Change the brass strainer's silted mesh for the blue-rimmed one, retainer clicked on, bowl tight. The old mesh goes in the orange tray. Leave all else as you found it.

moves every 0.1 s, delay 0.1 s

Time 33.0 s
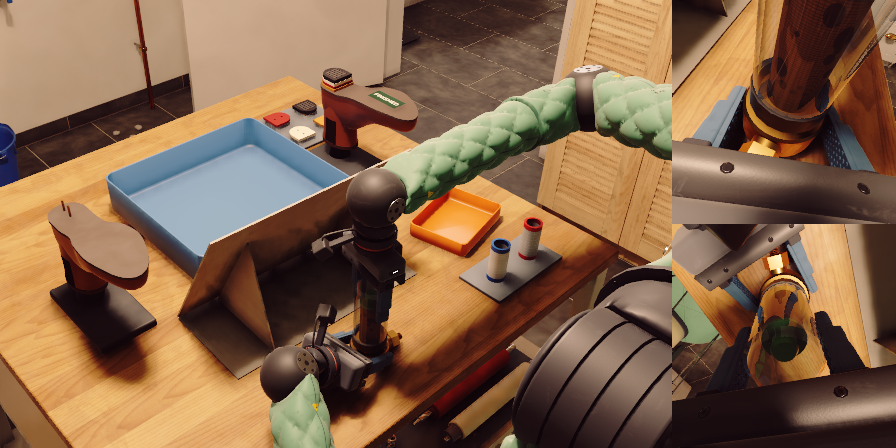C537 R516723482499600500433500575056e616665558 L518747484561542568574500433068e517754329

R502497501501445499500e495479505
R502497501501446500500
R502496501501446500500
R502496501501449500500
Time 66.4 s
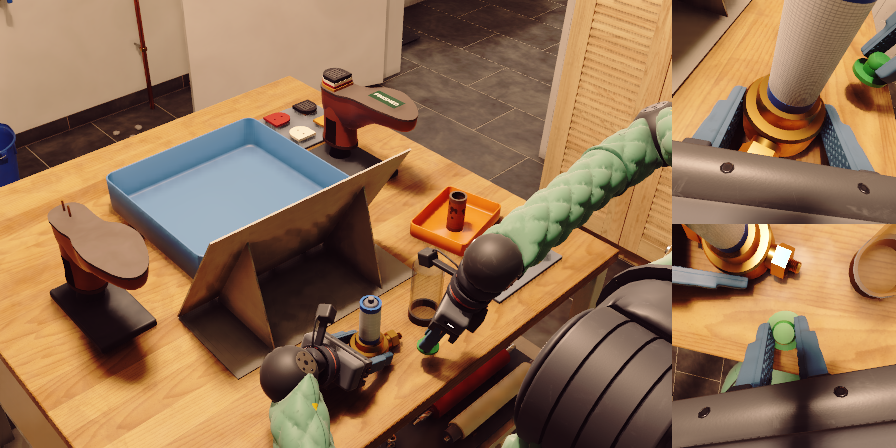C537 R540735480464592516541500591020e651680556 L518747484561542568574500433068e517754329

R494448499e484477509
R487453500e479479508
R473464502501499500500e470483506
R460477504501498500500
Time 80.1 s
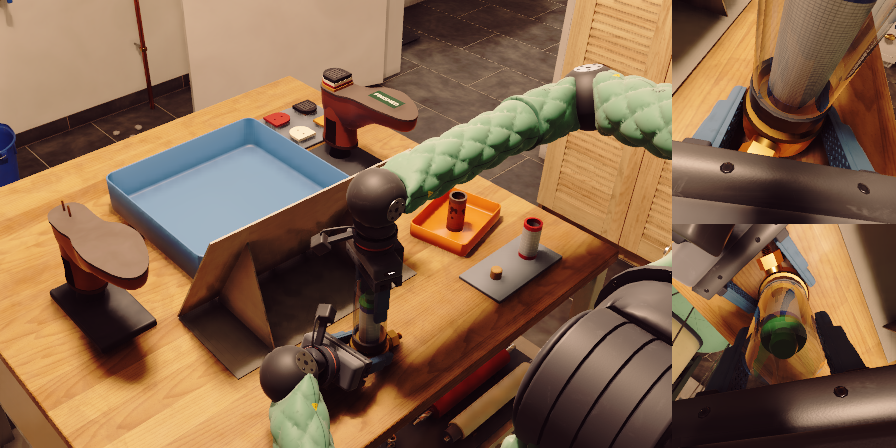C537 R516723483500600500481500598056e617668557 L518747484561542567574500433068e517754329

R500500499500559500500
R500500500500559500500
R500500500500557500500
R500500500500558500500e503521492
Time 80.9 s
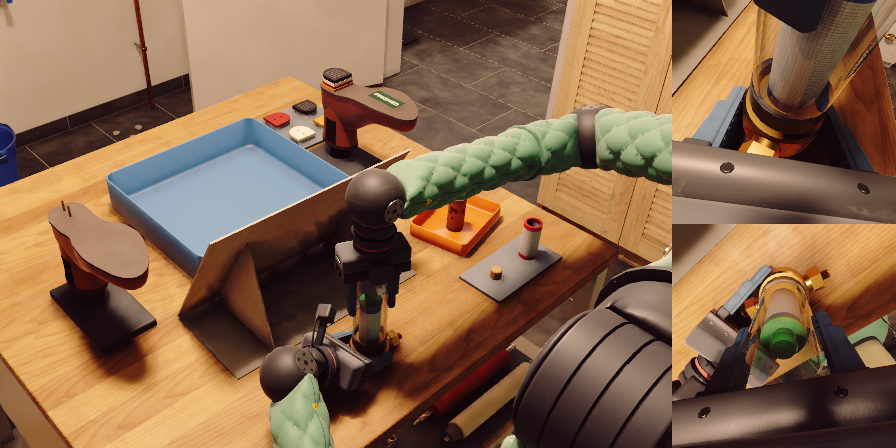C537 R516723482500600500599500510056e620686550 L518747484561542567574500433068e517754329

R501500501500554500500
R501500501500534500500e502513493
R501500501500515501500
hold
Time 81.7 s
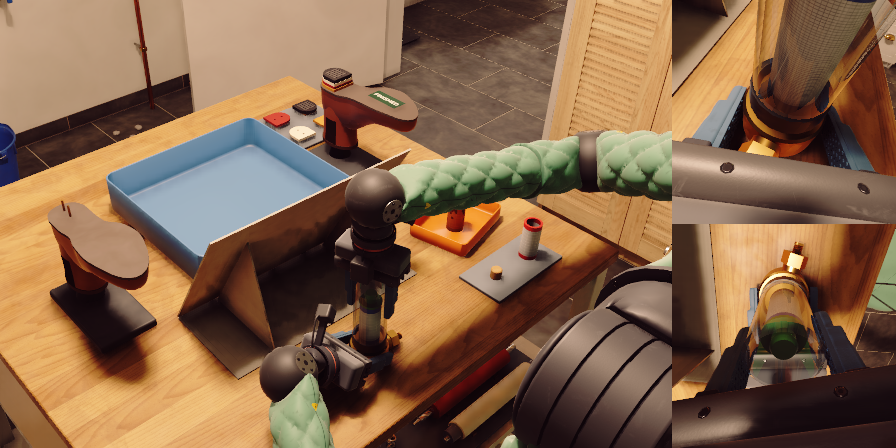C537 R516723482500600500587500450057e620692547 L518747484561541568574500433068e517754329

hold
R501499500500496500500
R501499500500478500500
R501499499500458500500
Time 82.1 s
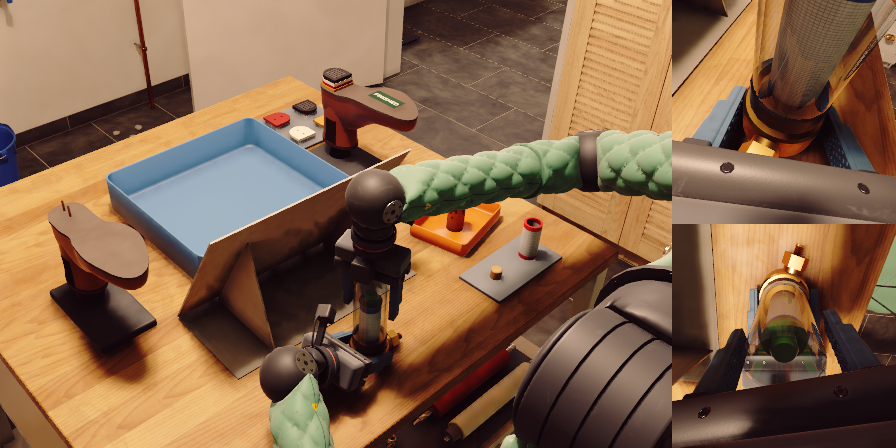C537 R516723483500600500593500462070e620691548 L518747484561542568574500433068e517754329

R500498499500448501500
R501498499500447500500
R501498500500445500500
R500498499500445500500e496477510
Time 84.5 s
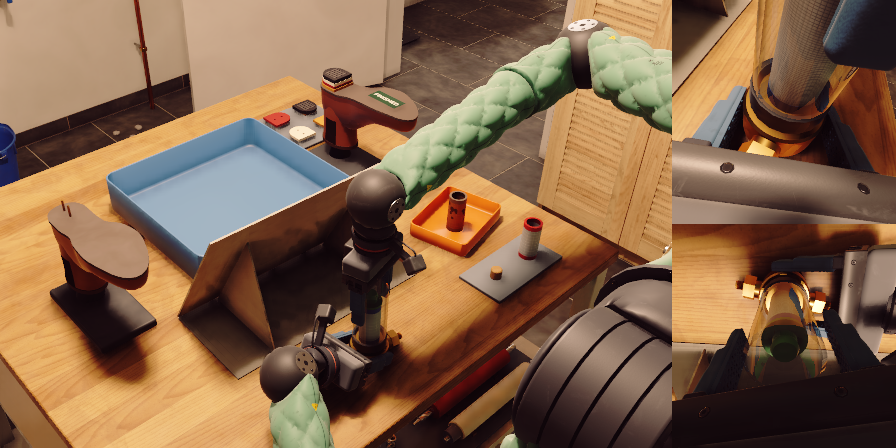C537 R516723483500600500463500407070e611645561 L518747484561542568574500433068e517754329

R501499499500468500500
hold
R500499499500498500500
R500499499500500500460
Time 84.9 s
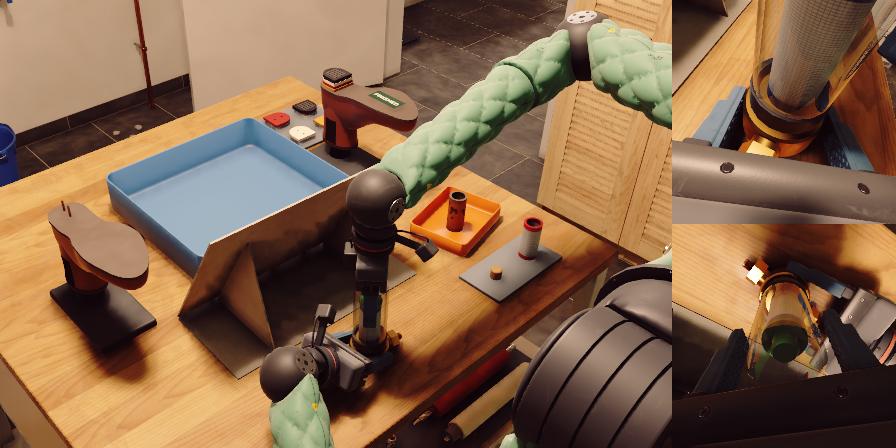C537 R516723483500600500491500400070e611643561 L518747484561542568574500433068e517754329

R501499499500500500460
R501498499500500500460
R501499499500500500490
R501499500500504500490
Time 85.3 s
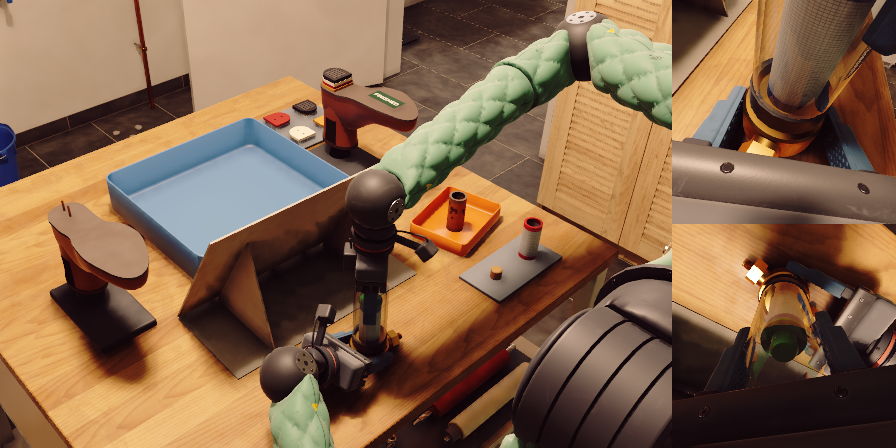C537 R516723482500600500490500400057e611643561 L518747484561541568574500433068e517754329

R501499500500522500490
R501499500500542500500
R501499500500552500500
R501499499500555500500e503513499
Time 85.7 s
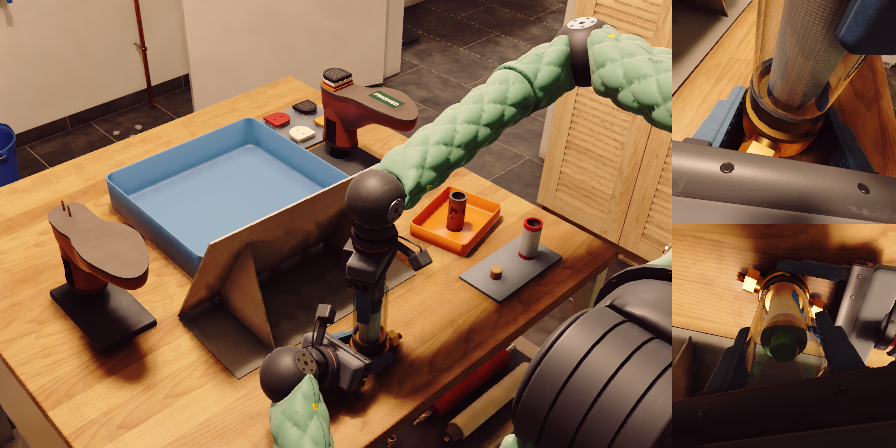C537 R516723483500600500436500423057e612648561 L518747484561541568574500433068e517754329

R501499499500554500500
R501499499500554500500
R501499499500553500500
R501499500500555500500
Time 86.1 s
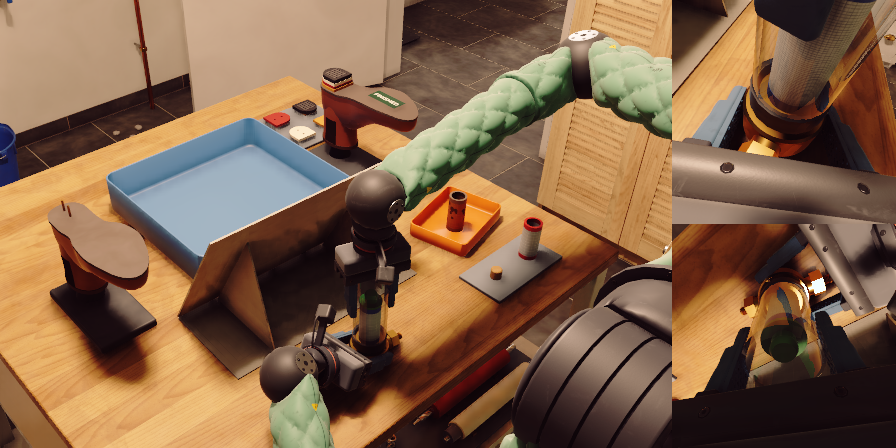C537 R516723483500600500402500481057e613653560 L518747484561542568574500433068e517754329

R501499499500555500500
R501499499500555500500
R501499499500555500500e503515497
R501499499500554500500
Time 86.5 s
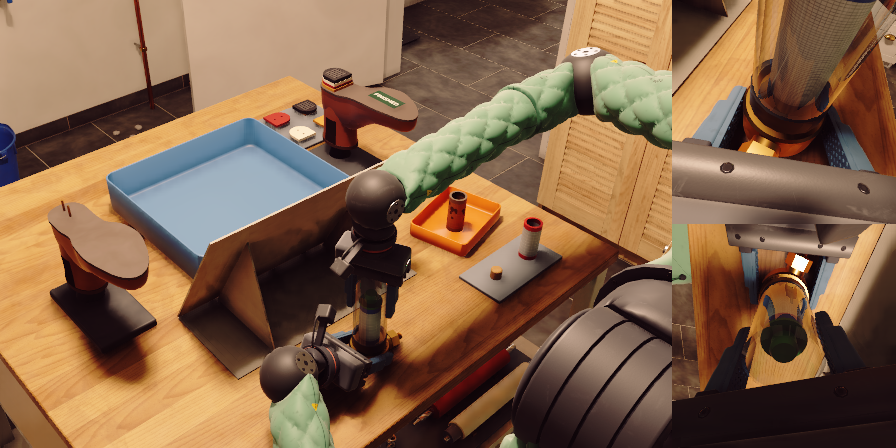C537 R516723483500600500417500556057e615660559 L518747484561542568574500433068e517754329

R501499499500555500500
R501499500500554500500
R501499500500555500500
R501499500500555500500
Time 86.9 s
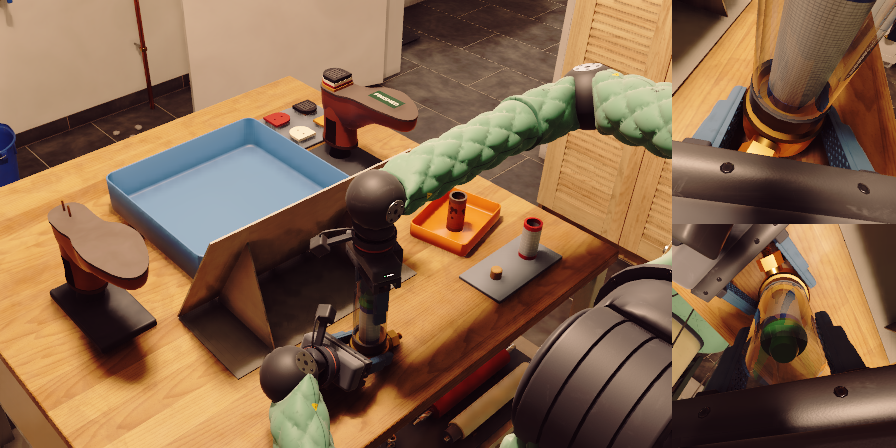C537 R516724482500600500492500600057e617668557 L518747484561542568574500433068e517754329

R501499499500555500500
R501499499500555500500e502518494
R501499500500554500500
R501499500500555500500
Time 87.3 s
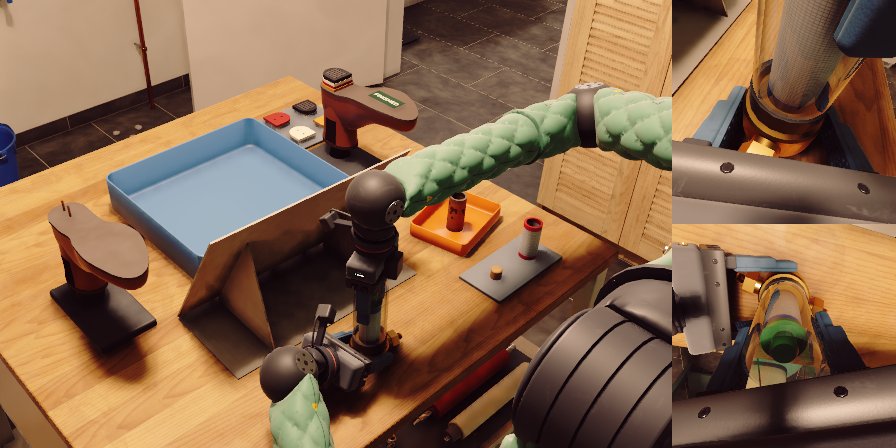C537 R516724482500600500558500581057e618675555 L518747484561542568574500433068e517754329

R501499500500554500500
R501499500500554500500
R501499500500555500500
R501499500500554500500e502520491
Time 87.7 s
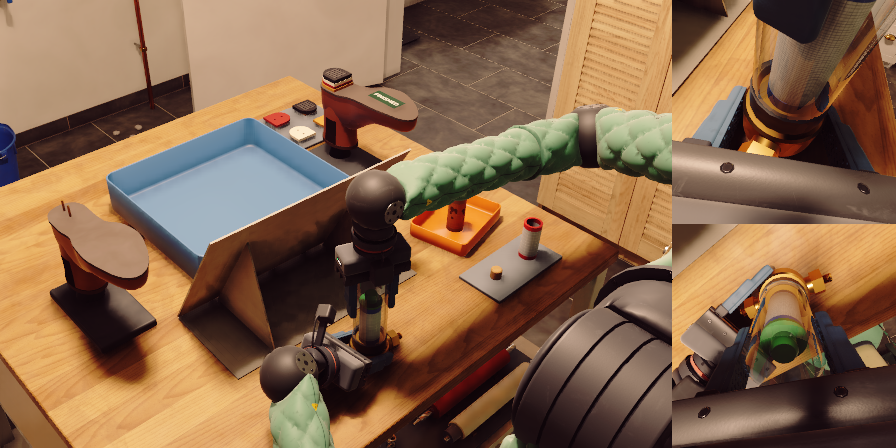C537 R516724482500600500599500516057e620685551 L518747484561542568574500433068e517754329

R501499500500553500500
R501499500500551500500
R501499500500532500500
R501499499500512500500
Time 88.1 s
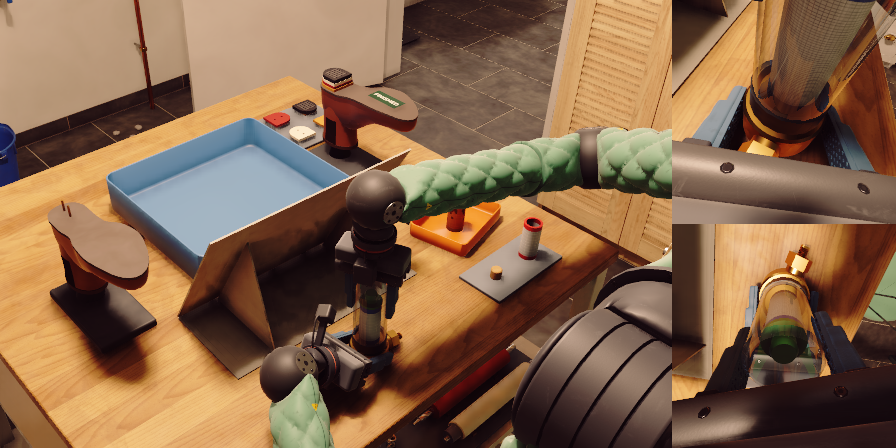C537 R516724483500600500588500452057e621692547 L518747484561541568574500433068e517754329

hold
hold
R501498500500500500514
hold
hold
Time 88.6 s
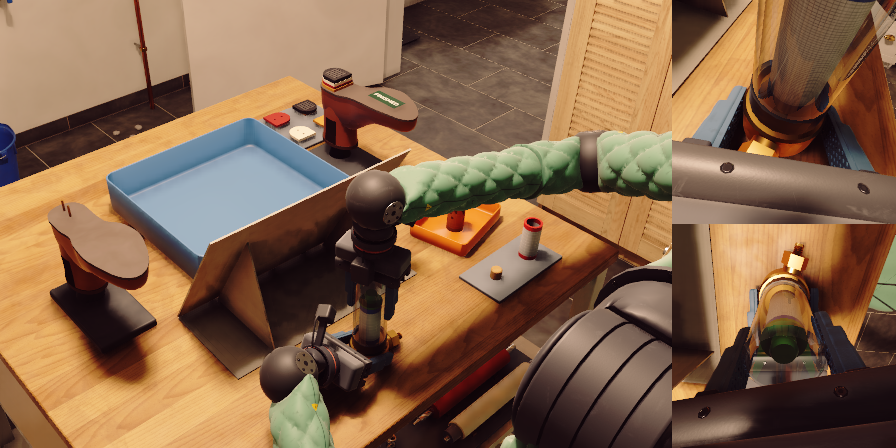C537 R516724483500600500587500450062e621693547 L518747484561541568574500433068e517754329

hold
R501499499500496500500
R500499499500478500500
R500499499500458500500
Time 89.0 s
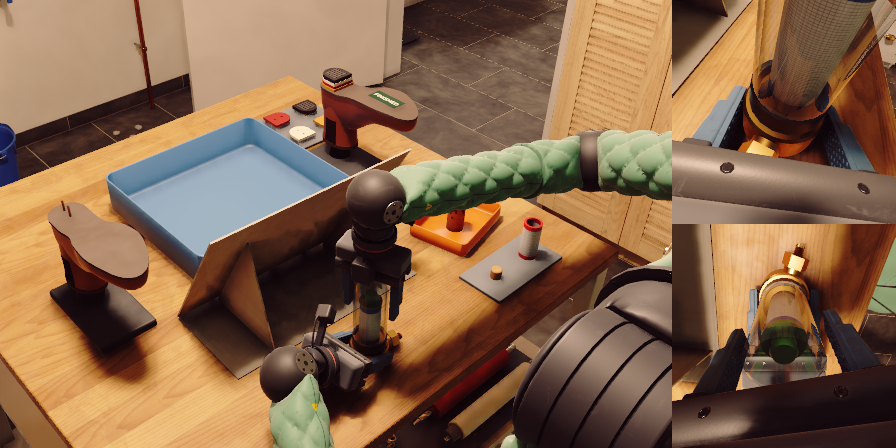C537 R516724483500600500593500462071e621691548 L518747484561542568574500433068e517754329

R500498499500449500500
R501499499500446500500
R501498499500445500500e496475511
R501498499500446500500
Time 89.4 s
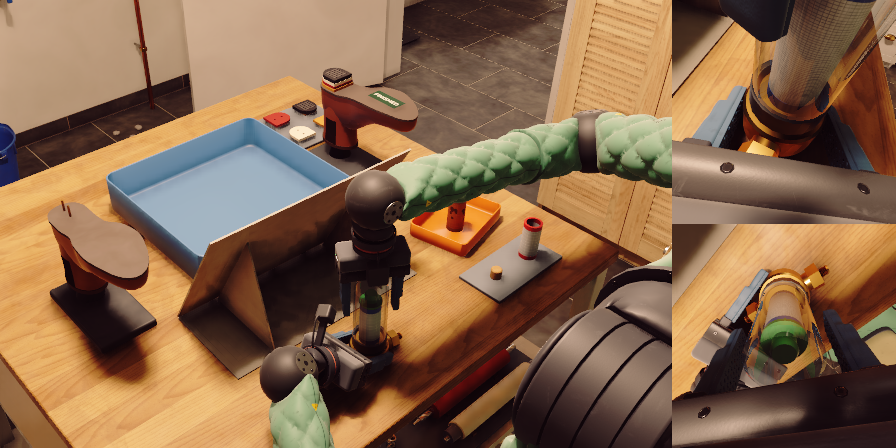C537 R516724482500600500593500536071e619682552 L518747484561542568574500433068e517754329

R501498500500445500500
R501499500500446500500
R501498500500446500500
R501499499500445500500
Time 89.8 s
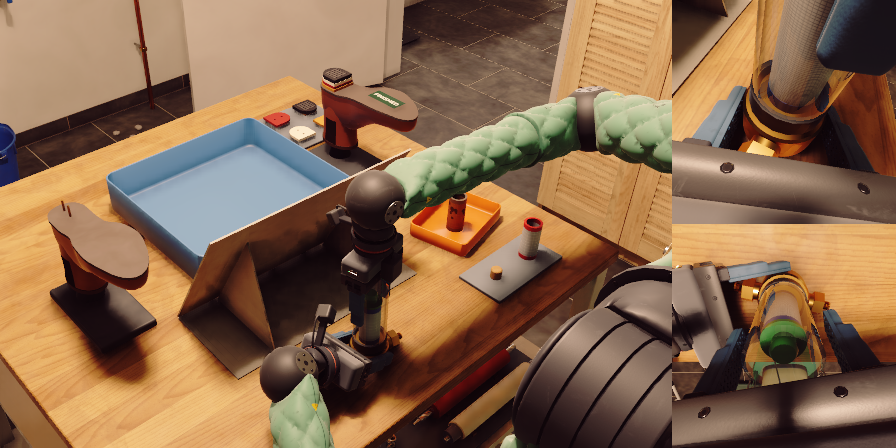C537 R516724483500600501538499592071e618673555 L518747484561542568574500433068e517754329

R500499499499447500500
R500498499500447500500e496480506
R501498499500445500500
R501498499500446500500
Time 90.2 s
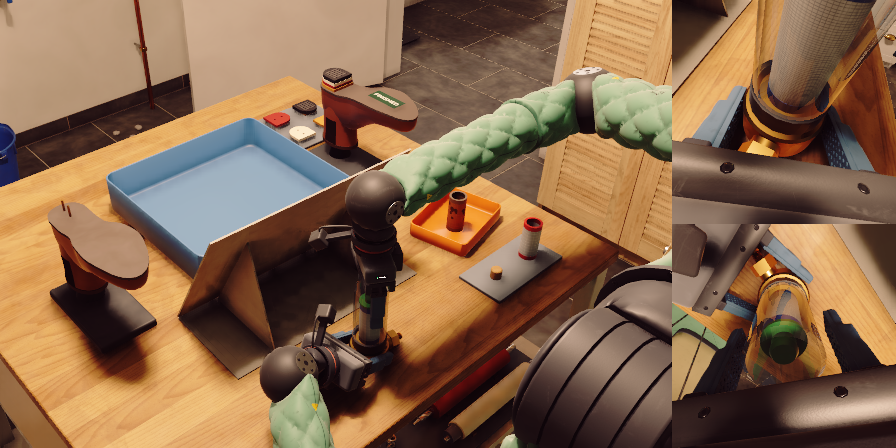C537 R516724483500600501463499593071e616665558 L518747484561542568574500433068e517754329

R501499499500445500500
R501499500500445500500
R500498500500445500500
R500499499500446499500
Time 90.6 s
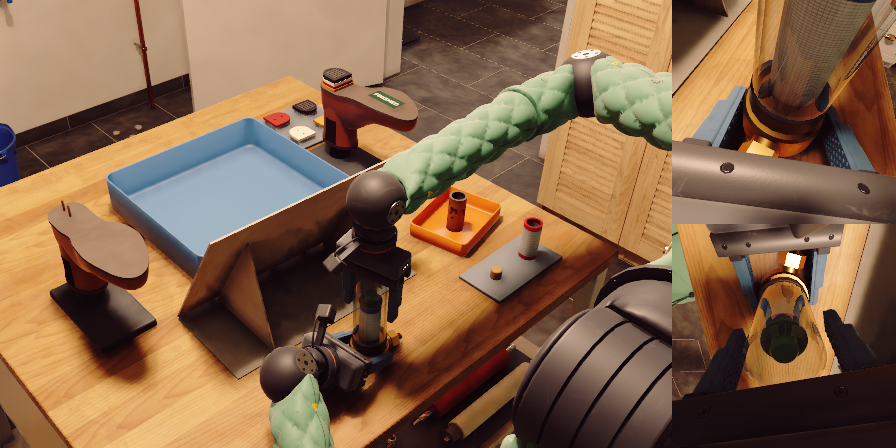C537 R516724483500600501408500538071e615658559 L518747484561542568574500433068e517754329

R500498499500446500500e494483502
R501499499500446500500
R501498500500446500500
R501499499500445499500
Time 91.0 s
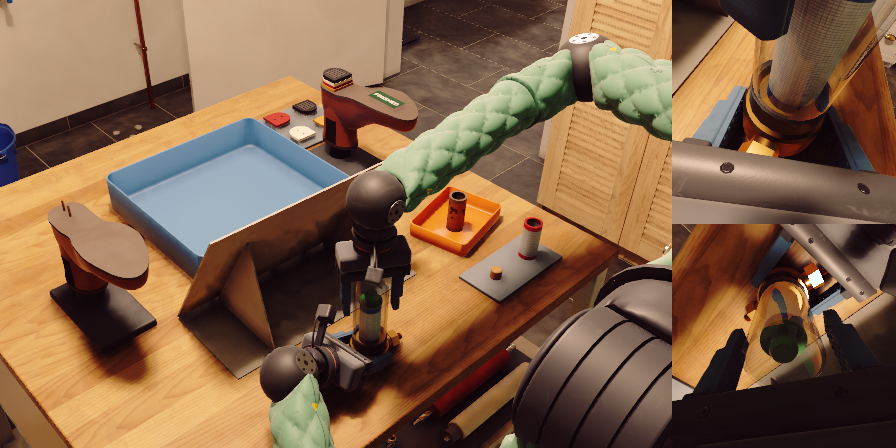C537 R516724483500600501408500461071e613651560 L518747484561542568574500433068e517754329

R501498499500446500500
R501499499500446500500
R501499500500445500500e495484501
R500498499500448500500
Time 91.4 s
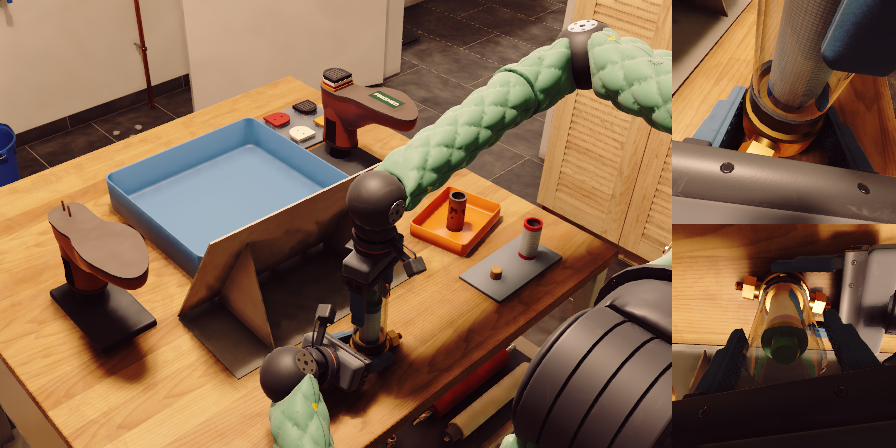C537 R516724483500600500463500407071e611645561 L518747484561542568574500433068e517754329

R501498499500468500500
hold
hold
R500499500500500500460
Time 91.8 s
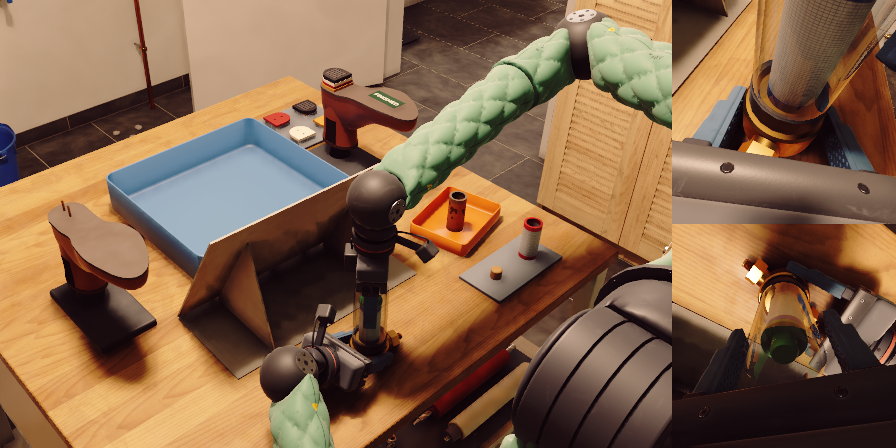C537 R516724483500600500491500400071e611643561 L518747484561542568574500433068e517754329

R500499499500500500460
R501499499500500500460
hold
R501499500500500500490
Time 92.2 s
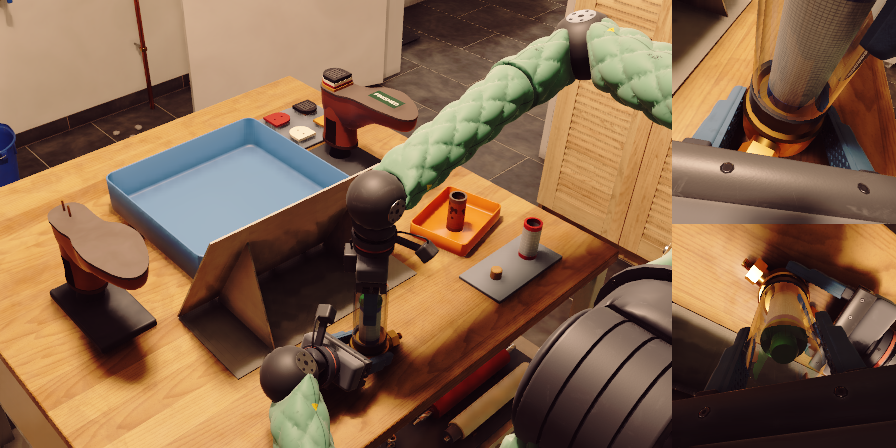C537 R516724482500600500491500400057e611643561 L518747484561542568574500433068e517754329

R501499500500500500490
R501499500500504500490
R501499499500522500500
R501499499500542500500
R501499500500552500500
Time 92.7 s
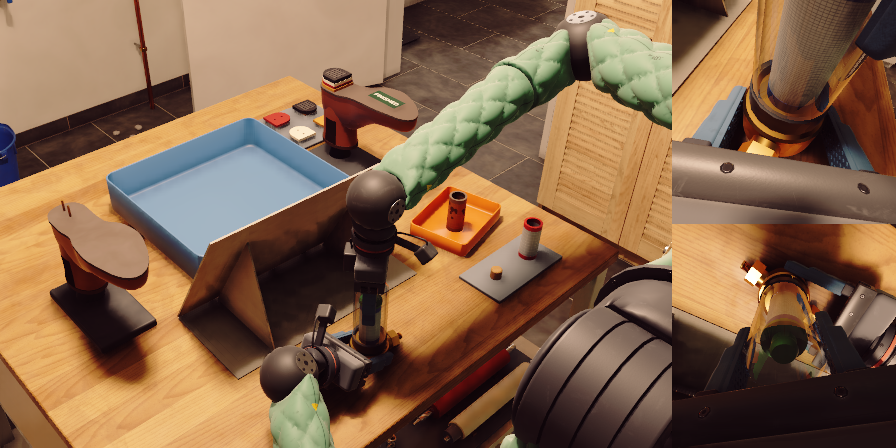C537 R516724482500600500470500405057e611645561 L518747484561542568574500433068e517754329

R501499500500554500500
R501499499500555500500e502514498
R501499499500555500500
R501499499500554500500
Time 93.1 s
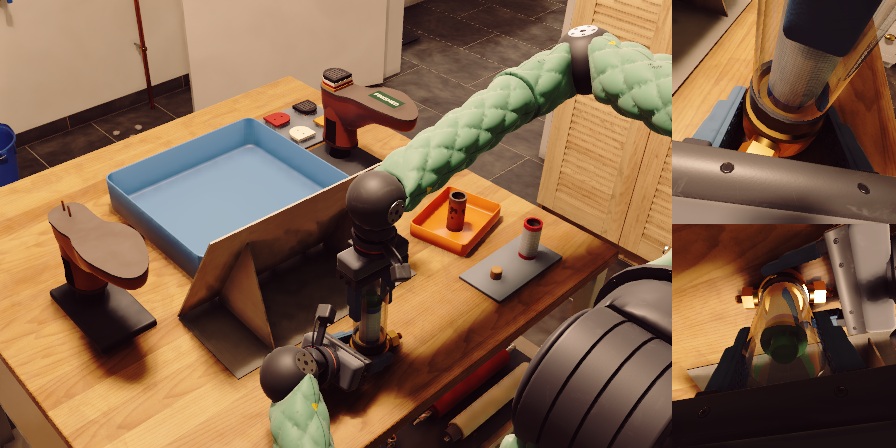C537 R516724482500600500412500453057e613651560 L518747484561542568574500433068e517754329

R501499500500555500500
R501499500500554500500
R501499499500555500500
R501499499500554500500e503516497
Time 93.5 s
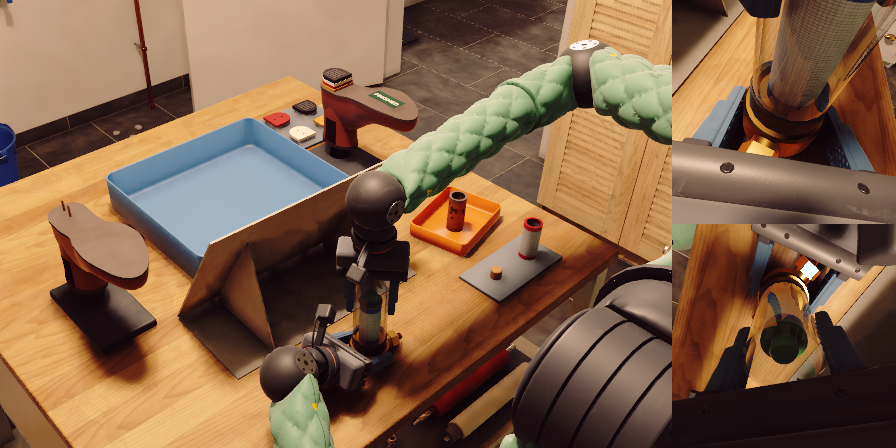C537 R516724483500600500405500530057e615659559 L518747484561542568574500433068e517754329

R501499499500554500500
R501499499500554500500
R501499499500554500500
R501499499500555501500
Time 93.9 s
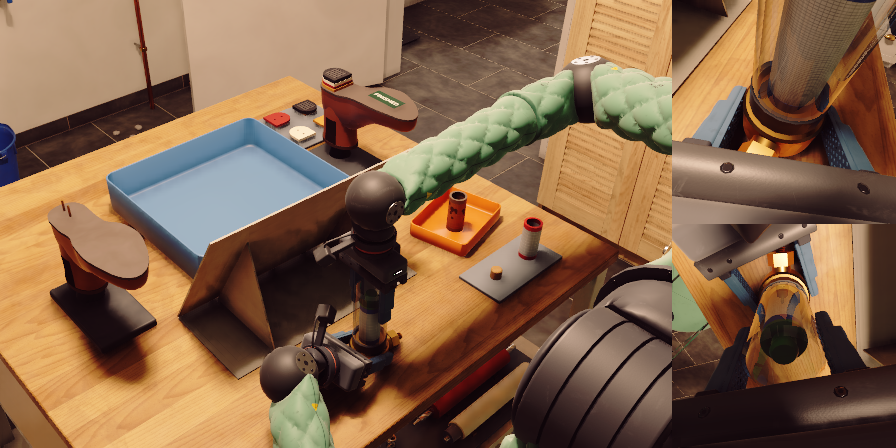C537 R516724483500600500454500589057e616665558 L518747484561542568574500433068e517754329

R501499500500555501500
R501499500500554500500e503517495
R500499500500555500500
R501499499500554500500
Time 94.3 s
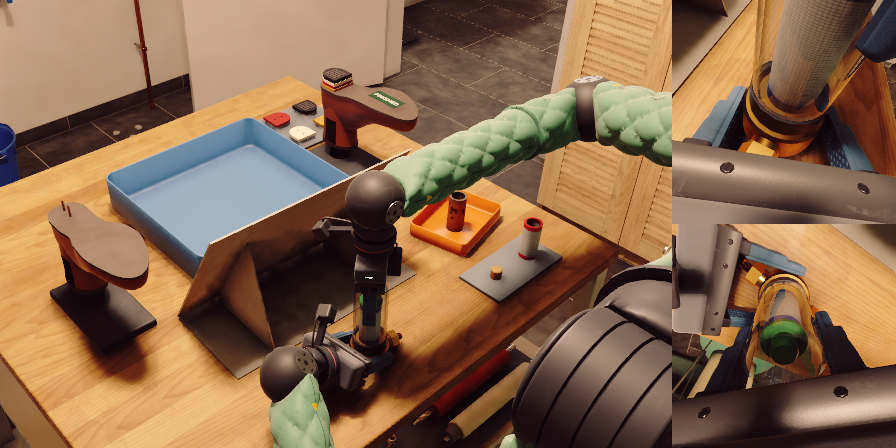C537 R516724482500600500532500595057e618673555 L518747484561542568574500433068e517754329

R501499499500553501500
R501499500500555500500
R501499500500555500500
R501499499501554500500
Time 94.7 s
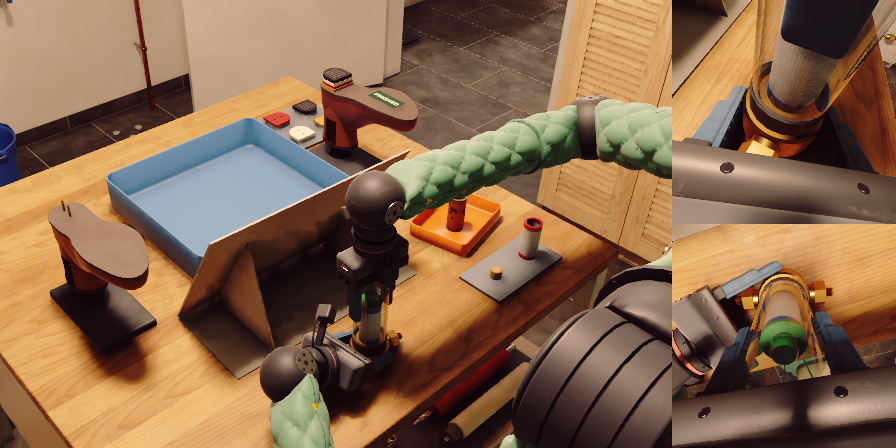C537 R516724482500600500590500544057e620682552 L518747484561542568574500433068e517754329

R501499499501554500500e502519491
R501499500500554500500
R501499500500550500500
R501499499501533500500
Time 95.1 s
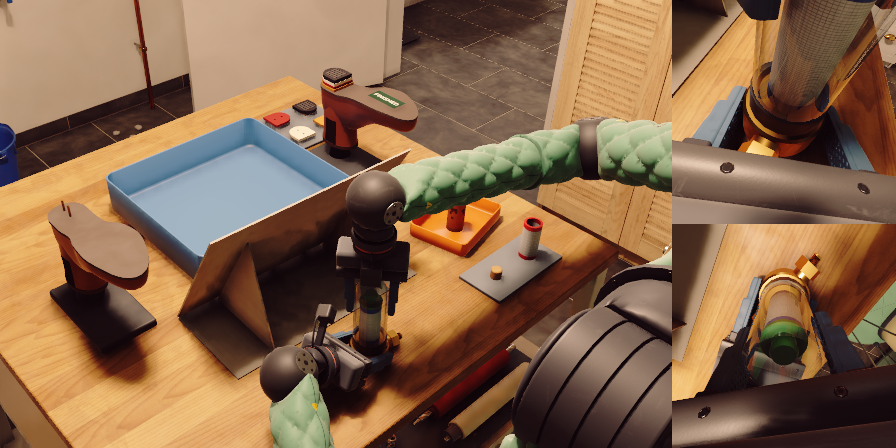C537 R516724483500600500595500469057e621691548 L518747484561542568574500433068e517754329

R501499500500513500500
hold
hold
R501499499501500500513
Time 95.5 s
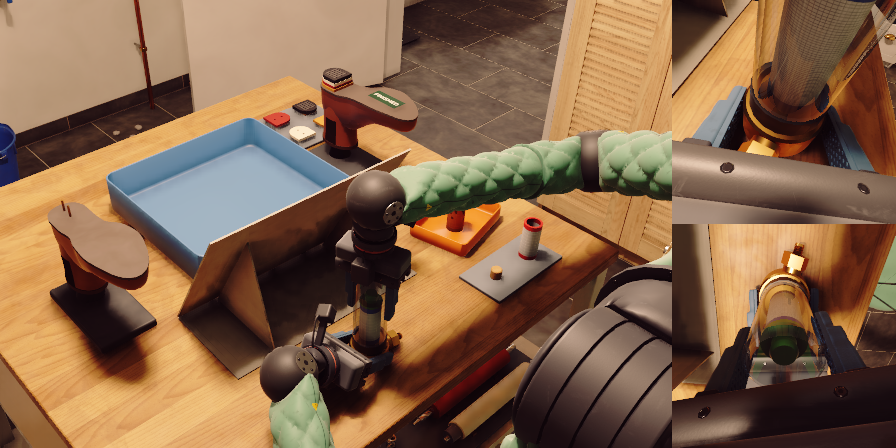C537 R516724483500600500587500450057e621692547 L518747484561542568574500433068e517754329

hold
hold
hold
R500498499500496500500
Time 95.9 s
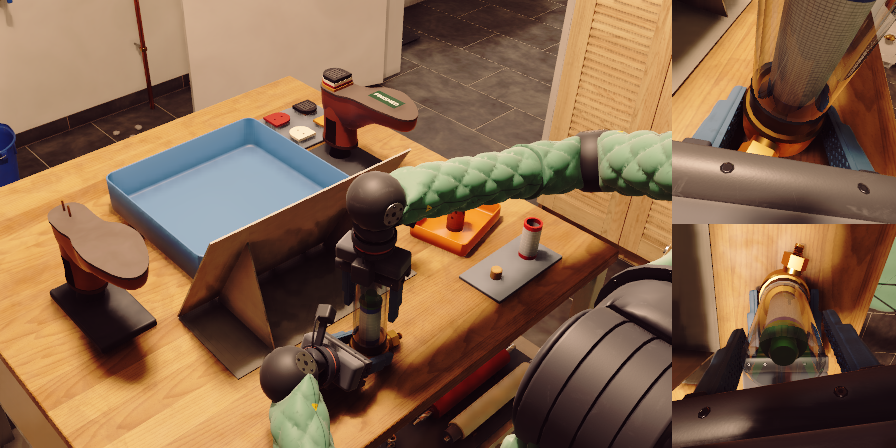C537 R516724483500600500587500450070e621692547 L518747484561541568574500433068e517754329

R500498499500478500500
R500499499500458500500
R501499500500448500500
R501498500500445500500
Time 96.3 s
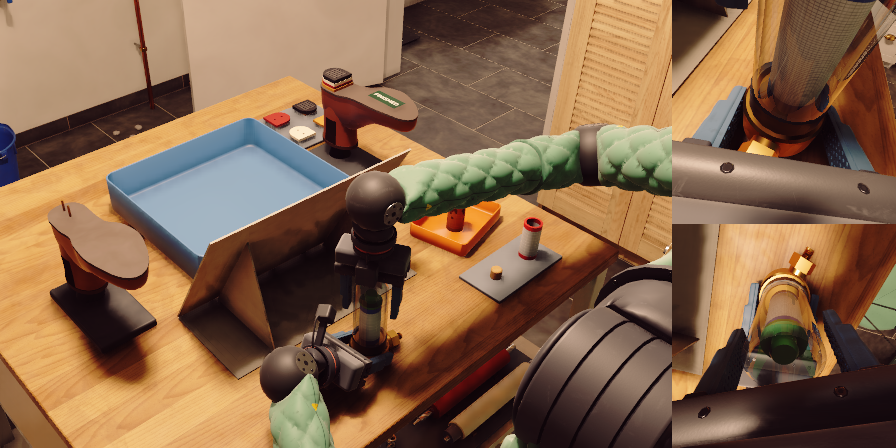C537 R516724483500600500599500488070e620687550 L518747484561541568574500433068e517754329

R501498499500445500500e496476511
R501499499500446500500
R501499499500446500500
R501498500500445500500
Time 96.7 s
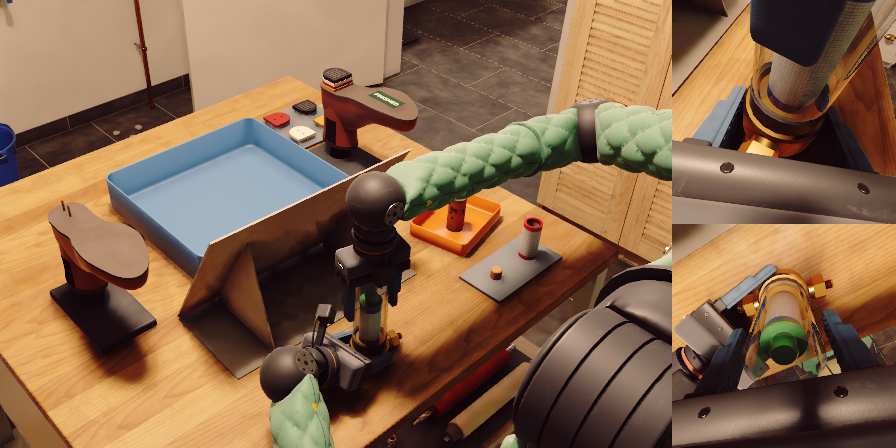C537 R516724482500600500578500563070e619677554 L518747484561542568574500433068e517754329

R500498500500447500500
R501499499500446500500
R501498499500446500500
R501498500500445500500e496479506
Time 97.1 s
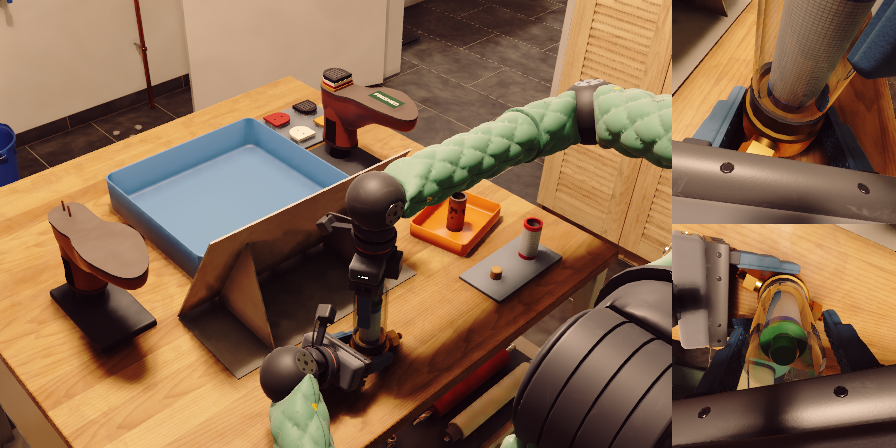C537 R516724482500600500511500599070e617669557 L518747484561542568574500433068e517754329

R500499499500446500500
R500498499500446500500
R500498499500446500500
R501498499500446500500
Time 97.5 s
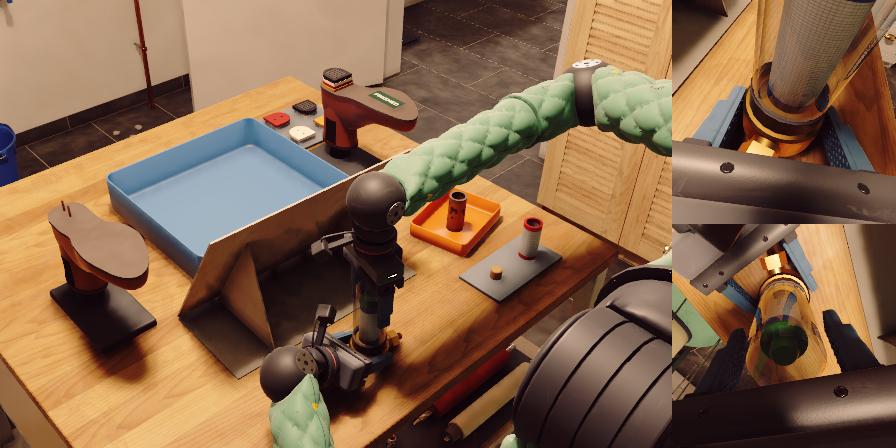C537 R516724483500600500437499578070e615661559 L518747484561542568574500433068e517754329

R501499499500445500500
R501499499500446499500
R500498500500446499500e493483502
R500498500500446500500
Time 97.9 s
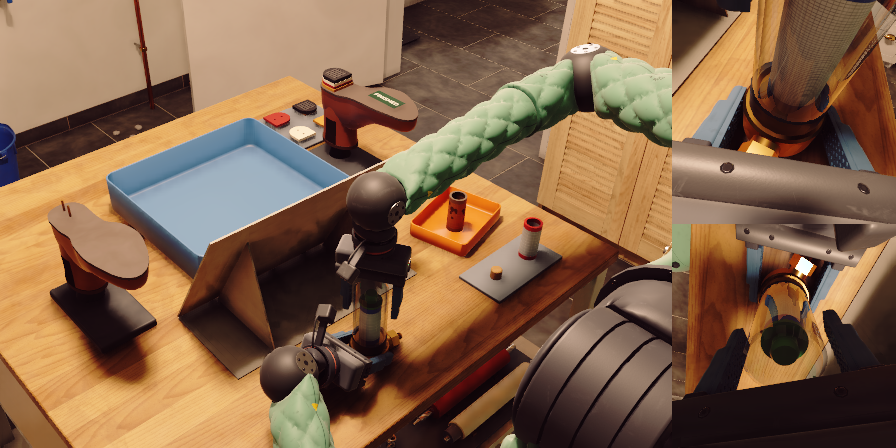C537 R516724482500600500400500509070e613654560 L518747484561542568574500433068e517754329

R501499499500446500500
R502499499500447500500
R501498499500447500500e494483501
R500498500500446500500
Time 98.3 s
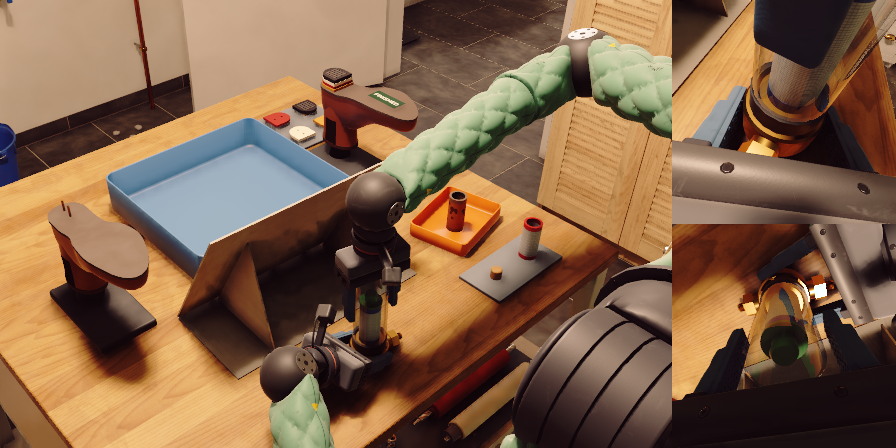C537 R516724483500600500423500437070e612648561 L518747484561542568574500433068e517754329

R500499500500445500500
R501499499500449500500
R501498499500467500500
R501498499500487500500
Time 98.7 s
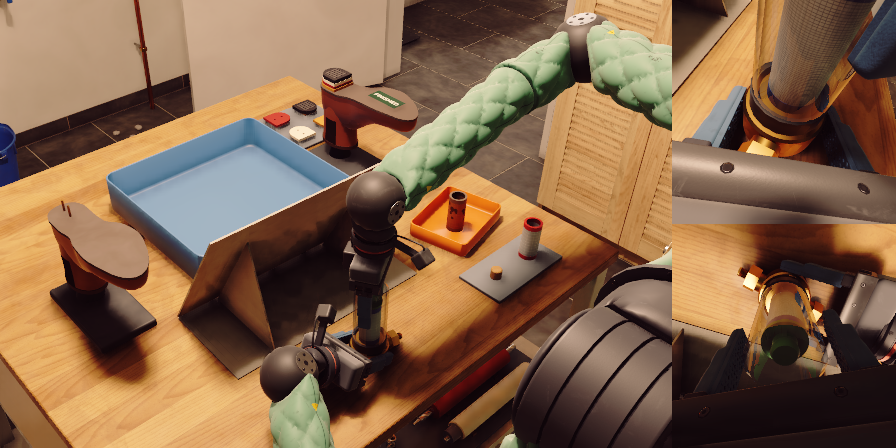C537 R516724483500600500489500401070e611643561 L518747484561542568574500433068e517754329

hold
R501499499500500500460
R500499499500500500460
R500499499500500500460
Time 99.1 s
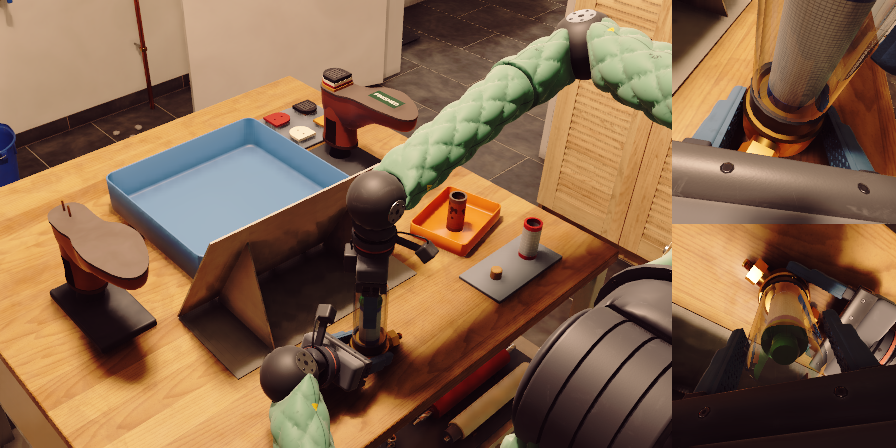C537 R516724483500600500491500400070e610643561 L518747484561542568574500433068e517754329

R501499499500500500460
R501499500500500500490
R501499499500500500490
R501499499500504500490
R501499499500522500500
